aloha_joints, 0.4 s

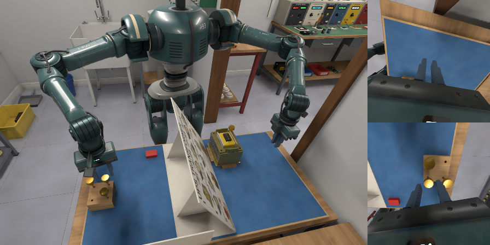R joints 74 75 -85 93 -95 79 16, 432 -452 125, 0 0 -100, 3 -100 0, 37. L joints 88 36 -107 77 -87 72 117, 541 226 104, 0 0 -100, 97 -23 0, 13. Torso joints 493. Base. Camera 869 -382 693, -67 34 -66, 42 91 4
[1.540, 0.633, -1.868, 1.345, -1.522, 1.258, 2.043, 0.12, 1.286, 1.309, -1.492, 1.620, -1.659, 1.378, 0.285, 0.33, 0.493, 0.000, 0.000, 0.000]

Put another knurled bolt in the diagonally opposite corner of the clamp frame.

[1.540, 0.633, -1.868, 1.345, -1.522, 1.258, 2.043, 0.12, 1.254, 1.297, -1.503, 1.603, -1.670, 1.335, 0.284, 0.33, 0.493, 0.000, 0.000, 0.000]
